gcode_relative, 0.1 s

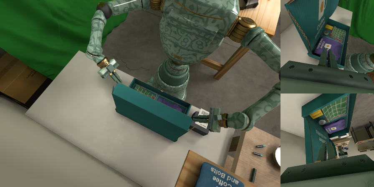R 530 -226 1040, 15 75 -65, -98 19 0, 6. L 522 243 1036, 15 -76 -64, -98 -19 0, 6. Base. Camera 856 67 1864, -35 -17 -92, -47 88 2

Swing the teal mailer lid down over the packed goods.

T1 G91 G1 X5.4 Y-7.5 Z4.5 A0.0 B-0.1 C0.9 S15.5
T2 G91 G1 X4.7 Y8.5 Z4.3 A-0.1 B-0.2 C-0.9 S16.0
